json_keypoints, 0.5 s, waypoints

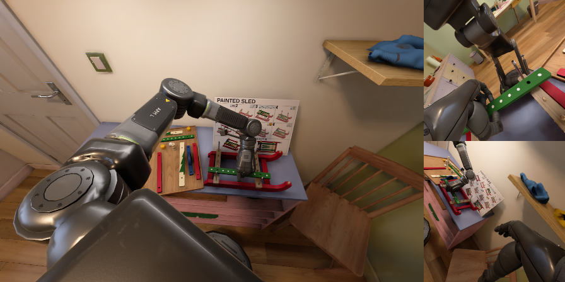R 471 -399 410, 0 0 -100, 57 82 0, 96, tips 15 -12 123, 21 106 124, 4 106 125, -13 107 122, -28 104 102. L 381 119 77, 0 1 -100, 89 45 0, 11, tips 17 -28 106, 17 -64 108, 6 -45 62, -10 -42 56, -22 -42 51. Base. Head 34 49. Camera 59 43 658, 54 37 -75, 57 -82 0
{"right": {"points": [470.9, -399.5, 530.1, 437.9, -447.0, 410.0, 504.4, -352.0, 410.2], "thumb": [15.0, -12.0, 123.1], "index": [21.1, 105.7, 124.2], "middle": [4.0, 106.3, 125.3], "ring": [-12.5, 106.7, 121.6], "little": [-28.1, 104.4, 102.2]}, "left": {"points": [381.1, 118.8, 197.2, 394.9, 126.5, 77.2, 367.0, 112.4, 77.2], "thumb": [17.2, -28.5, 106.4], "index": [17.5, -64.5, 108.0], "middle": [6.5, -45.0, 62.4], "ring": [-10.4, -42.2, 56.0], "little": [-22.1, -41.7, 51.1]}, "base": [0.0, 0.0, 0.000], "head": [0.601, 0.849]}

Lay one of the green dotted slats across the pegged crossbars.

{"right": {"points": [471.5, -400.8, 529.2, 438.3, -448.1, 409.1, 504.9, -353.1, 409.3]}, "left": {"points": [381.5, 118.4, 194.2, 390.4, 123.7, 74.2, 372.6, 114.6, 74.2], "thumb": [17.0, -33.3, 104.1], "index": [18.7, -57.2, 105.1], "ring": [-10.6, -42.4, 55.7], "little": [-21.5, -41.3, 51.1]}, "base": [0.1, 0.0, 0.000], "head": [0.599, 0.849]}
